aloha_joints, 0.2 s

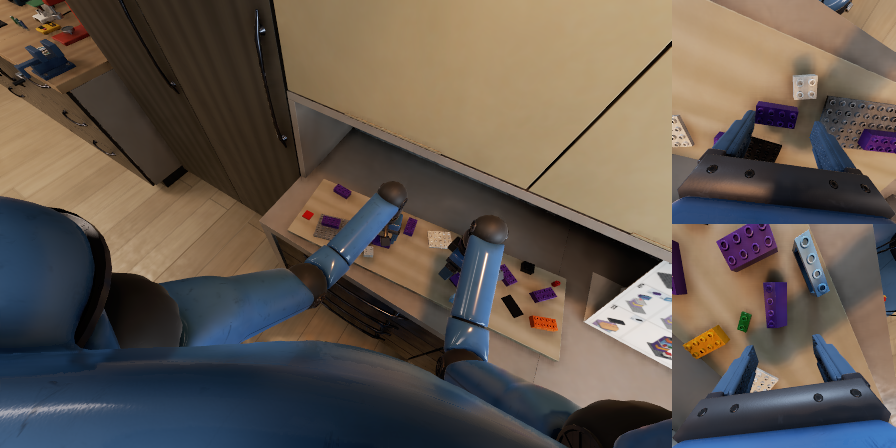R joints 7 8 99 0 -107 -60, 476 -263 829, 0 0 -100, -80 59 0, 77. L joints -29 27 71 -1 -96 23, 536 -29 821, 2 1 -100, 9 100 1, 77. Torso joints 686. Base. Camera 96 15 1596, 50 12 -86, 23 -97 0
[-0.499, 0.463, 1.231, -0.016, -1.683, 0.408, 0.82, 0.119, 0.131, 1.736, -0.001, -1.866, -1.053, 0.82, 0.686, 0.000, 0.000, 0.000]

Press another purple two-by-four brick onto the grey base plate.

[-0.516, 0.485, 1.171, -0.004, -1.657, 0.418, 0.82, 0.118, 0.130, 1.737, -0.001, -1.866, -1.052, 0.82, 0.686, 0.000, 0.000, 0.000]
